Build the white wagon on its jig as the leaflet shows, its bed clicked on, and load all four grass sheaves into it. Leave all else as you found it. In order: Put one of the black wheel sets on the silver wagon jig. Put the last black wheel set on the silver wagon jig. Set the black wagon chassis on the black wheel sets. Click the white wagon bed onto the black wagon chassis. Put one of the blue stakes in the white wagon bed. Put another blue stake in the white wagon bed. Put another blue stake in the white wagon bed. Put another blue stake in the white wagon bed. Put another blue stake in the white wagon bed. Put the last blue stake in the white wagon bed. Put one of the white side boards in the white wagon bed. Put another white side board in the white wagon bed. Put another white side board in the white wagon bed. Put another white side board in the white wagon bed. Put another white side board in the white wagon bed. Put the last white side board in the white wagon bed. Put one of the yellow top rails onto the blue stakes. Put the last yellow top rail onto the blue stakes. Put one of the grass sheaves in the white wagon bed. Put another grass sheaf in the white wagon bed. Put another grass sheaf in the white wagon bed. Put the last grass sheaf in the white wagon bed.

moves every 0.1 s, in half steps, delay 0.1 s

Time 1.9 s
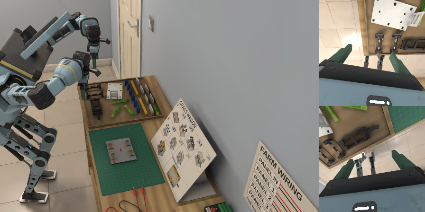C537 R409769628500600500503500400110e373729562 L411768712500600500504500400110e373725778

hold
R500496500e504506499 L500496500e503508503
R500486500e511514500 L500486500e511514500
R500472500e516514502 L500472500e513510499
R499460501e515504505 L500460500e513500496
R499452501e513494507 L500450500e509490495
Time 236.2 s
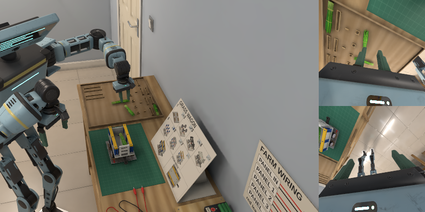C537 R405731495500600500456500410110e347710458 L463785640505600503412505452032e417720701

L503544558497494506500
L503534535498496504500
L502518514
L500508503
L500502500
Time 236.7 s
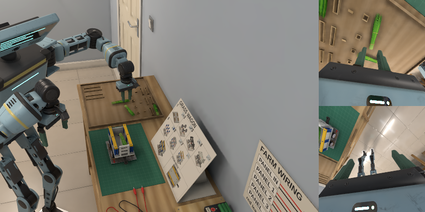C537 R405731495500600500456500410110e347710458 L463795653500600500414500449032e411722707

hold
hold
hold
L500504500
L500510500
L499522501
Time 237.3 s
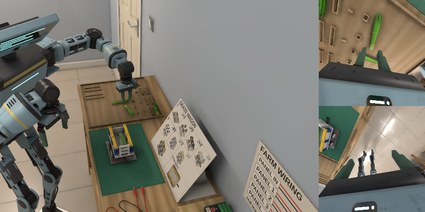C537 R405731495500600500456500410110e347710458 L463795653500600500414500449032e411722707

L497532500
L497538500
L500538500
L500534500
L500528500
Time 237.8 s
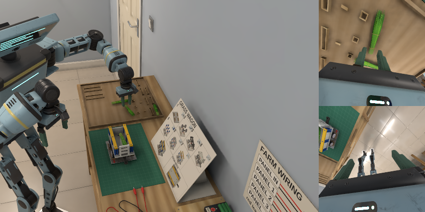C537 R405731495500600500456500410110e347710458 L463805653500600501414500449032e412724706

L500518500
hold
L500502500
L500500500500500500468
hold
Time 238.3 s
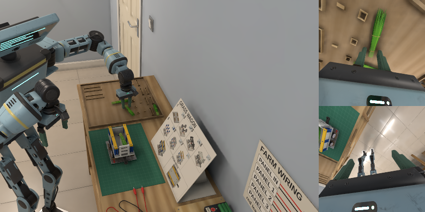C537 R405731495500600500456500410110e347710458 L463808653500600501414500449032e413725705

L500500500
hold
hold
L500496500
L500490500
L500476497
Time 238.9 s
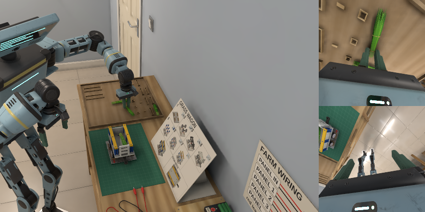C537 R405731495500600500456500410110e347710458 L463808653500600501414500449016e413725705

L500460489500502500500
L498446469500506503500
L496440449501508504500e523484481
L496444432503508503500e536482466
L498448419503510503500
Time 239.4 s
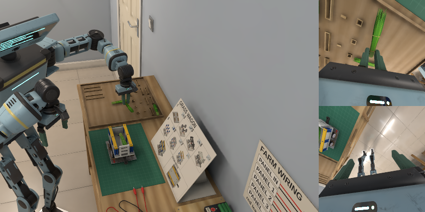C537 R405731495500600500456500410110e347710458 L462796647499600501412499452016e415723703

L497454412501510504500
L495462411503510506500
L495462408503510503500
L495462408503510503500e547484431
L495466408503510503500e545482425
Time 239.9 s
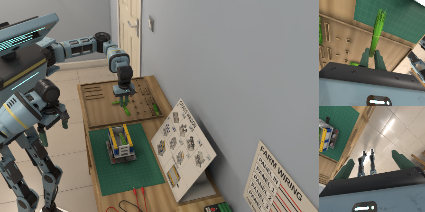C537 R405731495500600500456500410110e347709458 L461783623496600504408497460016e428720688

L497470407503510503500e540484420
L497470404501510501500e535484417
L496476405503508503500e531490413
L496480405503508503500e525490407
L494484404501510504500e520492404
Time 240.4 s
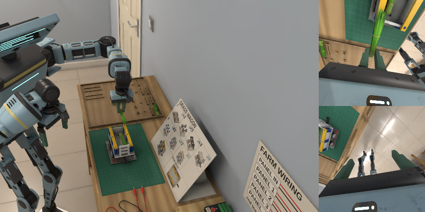C537 R405731495500600500456500410110e347710458 L460776599494600507405496468016e438715665

L496492402501510501500e514496404
L497504409501510501500e510504405
L496520429501508501500e503510425
L499530452501506501500
L499526476
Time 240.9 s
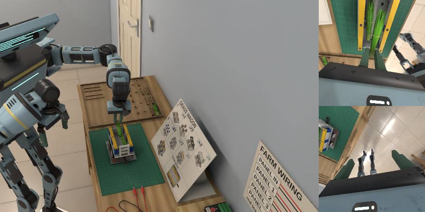C537 R405731495500600500456500410110e347710458 L459775572491599510403494477016e441715640

L499516493
L500506500
hold
hold
hold
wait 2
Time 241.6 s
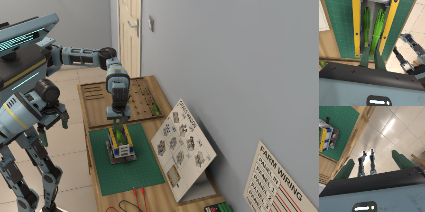C537 R405731495500600500456500410110e347710458 L459779569491599510403493478016e441717636

hold
L501504499
L501510499
L500520500
L501528501
L501534501
L500534500
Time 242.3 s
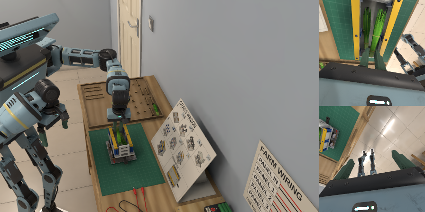C537 R405731495500600500456500410110e347710458 L459783569491599510403494478016e441719636

L499528499
L500522500
L500512500
L500504500
L500502500
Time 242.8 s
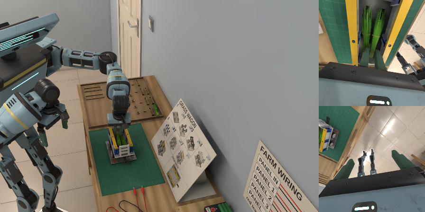C537 R405731495500600500456500410110e347710458 L459789569491599511403494478016e441723636

L500502500500500500510
L500500500500500500503
hold
L500494500
L500488500
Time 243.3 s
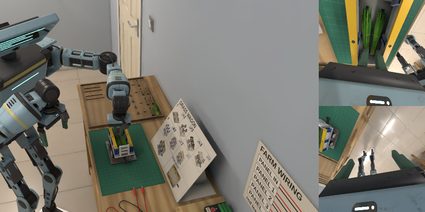C537 R405731495500600500456500410110e347710458 L459790569491599511403494478019e441723636

L500474500
L501458501
L505442509e501466510
L512436519499500499500e501462518
L527440540e499468537
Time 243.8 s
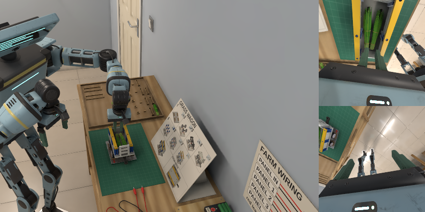C537 R405731495500600500456500410110e347710458 L459782569491599510403494478019e441718637

L542452559497498497512e499476551
L555474575496498498500e497488561
L560490584496500498500
L561502588497500497500
L560512587497500497500
